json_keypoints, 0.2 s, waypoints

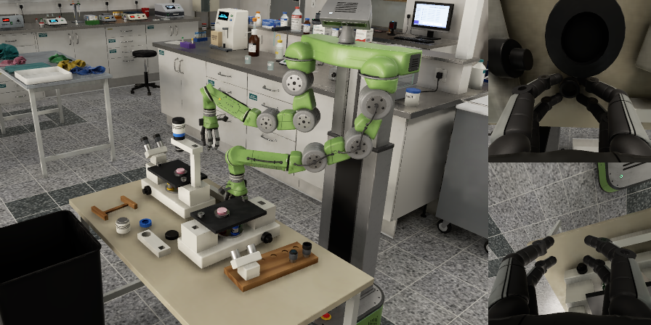R 288 -559 170, 0 0 -100, 25 97 0, 46, tips 19 -31 147, 18 31 147, -18 31 147, -18 -31 147. L 416 -180 15, 0 0 -100, 3 -100 0, 21, tips 19 19 146, 18 -19 146, -18 -19 146, -18 20 146. Base. Camera 1471 1190 976, -57 -72 -39, -79 62 2
{"right": {"points": [287.6, -558.8, 290.2, 279.4, -590.8, 170.2, 295.7, -527.1, 170.1], "thumb": [18.5, -31.0, 146.6], "index": [18.4, 30.8, 146.8], "middle": [-18.4, 30.6, 146.8], "ring": [-18.4, -30.7, 146.7]}, "left": {"points": [416.5, -180.4, 134.7, 416.8, -201.0, 14.7, 415.7, -159.6, 14.7], "thumb": [18.7, 18.8, 146.4], "index": [18.4, -18.6, 146.3], "middle": [-18.4, -19.1, 146.4], "ring": [-18.4, 19.6, 146.2]}, "base": [0.0, 0.0, 0.000]}

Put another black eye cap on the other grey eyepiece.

{"right": {"points": [287.7, -559.0, 290.1, 279.6, -590.8, 170.1, 295.7, -527.3, 170.0], "thumb": [18.5, -31.1, 146.9], "index": [18.4, 30.9, 146.8], "middle": [-18.4, 30.9, 146.9], "ring": [-18.4, -31.0, 146.8]}, "left": {"points": [416.7, -180.4, 134.6, 416.9, -197.5, 14.6, 415.9, -163.1, 14.6], "thumb": [18.7, 14.8, 146.4], "index": [18.4, -14.6, 146.3], "middle": [-18.4, -14.1, 146.4], "ring": [-18.4, 15.6, 146.2]}, "base": [-0.1, 0.0, 0.000]}
